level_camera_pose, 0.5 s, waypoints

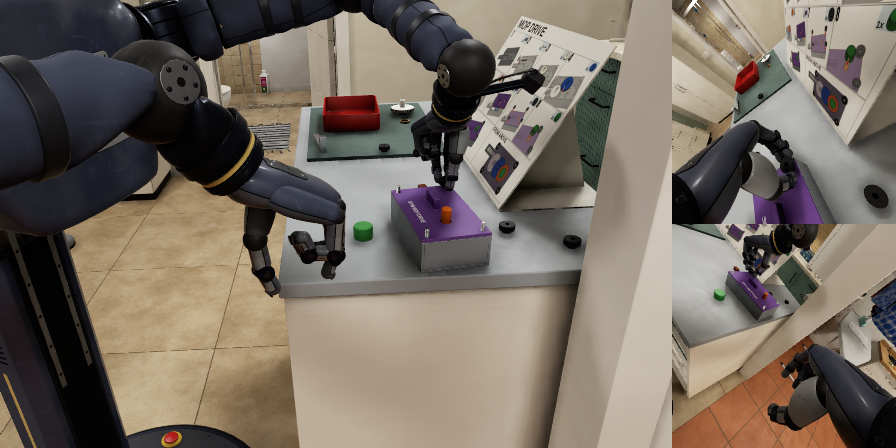R -46 280 449, 0 100 0, 90 0 43, 27, tips 15 17 124, 15 75 125, 6 43 74, -10 41 66, -21 39 59. L 166 336 819, 0 100 0, 11 0 -99, 20, tips 15 -28 124, 24 -64 125, 7 -64 125, -10 -43 56, -22 -42 51. Base. Camera 1286, -2 45 89, 100 4 0
R489570362500600500590500543027t500500500i500500500m500500500r500500500l500500500 L541584455500600500511500401020t500500500i500500500m500500500r500500500l500500500 B500500500

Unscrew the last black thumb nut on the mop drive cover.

Rl501499499 L541584455500600500417500444032t500506500i500493500m500493500r500502506l501503508
